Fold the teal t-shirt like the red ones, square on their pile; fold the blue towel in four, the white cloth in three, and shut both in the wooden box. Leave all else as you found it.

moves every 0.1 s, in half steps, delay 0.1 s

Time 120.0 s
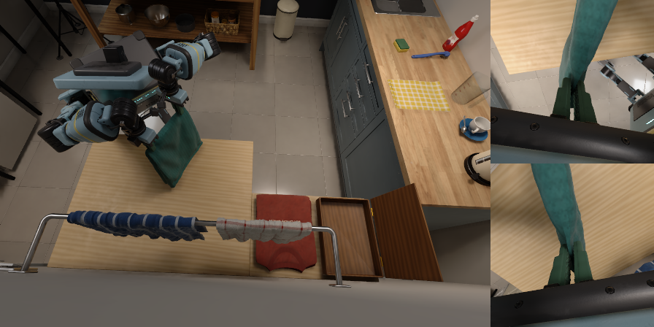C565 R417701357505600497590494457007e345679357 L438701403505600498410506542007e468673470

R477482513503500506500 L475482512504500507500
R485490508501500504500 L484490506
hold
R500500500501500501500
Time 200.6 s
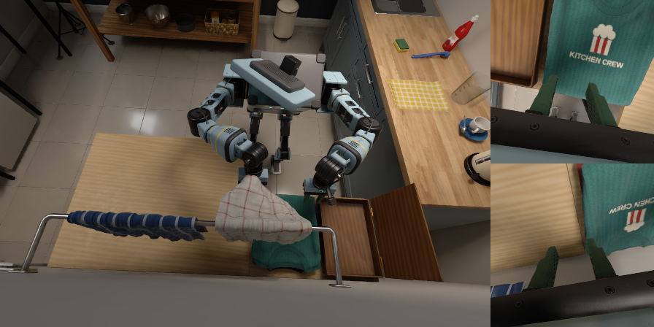C565 R517728321499594466600500496042e463699389 L580728315499597474400500504042e636695380

B497495500
B497496500
B497496500
B497495500
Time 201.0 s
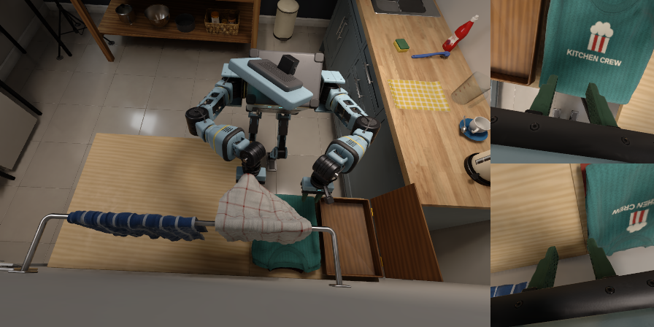C565 R515728322499594466600500496042e462699390 L578728316499597474400500504042e634695381

B497495500
B497496500
B497496500
B497496500
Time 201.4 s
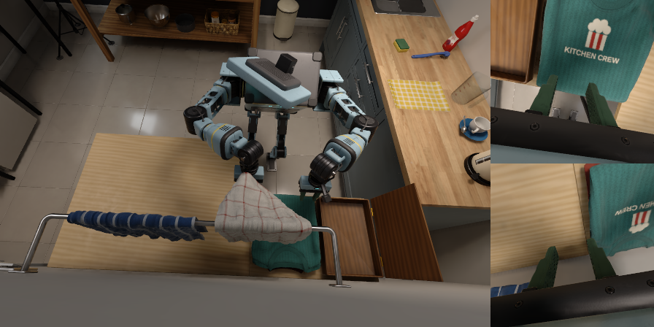C565 R513728324499594466600500496042e460699391 L576728317499597474400500504042e632695382

B497496500
B497496500
B498496500
B498496500
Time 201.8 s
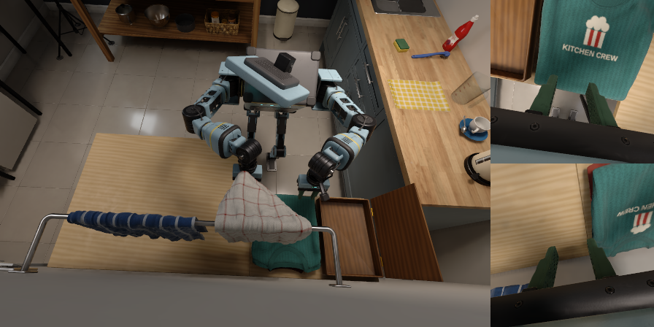C565 R511728325499594466600500496042e458699393 L574728319499597474400500504042e630695384

B498496500
B498497500
B498498500
B498498500
